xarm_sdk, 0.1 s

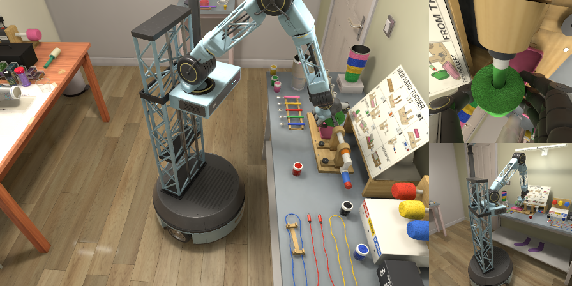R 662 239 119, 19 60 -78, -77 -40 -49, 77, tips 0 -56 176, 30 46 178, 0 44 178, -30 45 178. Base. Camera 743 -1064 1132, -35 62 -70, 88 47 -3
arm.set_servo_cartesian([661.6, 239.3, 118.7, -147.7, 22.6, -48.7])
arm.set_gripper_position(430)
arm.move_thumb(0.0, -56.1, 175.7)
arm.move_index(30.3, 46.1, 178.0)
arm.move_middle(0.0, 44.3, 178.2)
arm.move_ring(-30.3, 44.8, 177.9)
base.move(0.0, 0.0, 0.0)

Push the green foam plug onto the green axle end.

arm.set_servo_cartesian([668.1, 225.9, 119.5, -147.9, 22.6, -48.7])
arm.set_gripper_position(354)
arm.move_thumb(0.0, -53.4, 175.7)
arm.move_index(30.3, 44.3, 177.7)
arm.move_middle(0.0, 41.9, 178.0)
arm.move_ring(-30.3, 44.3, 177.9)
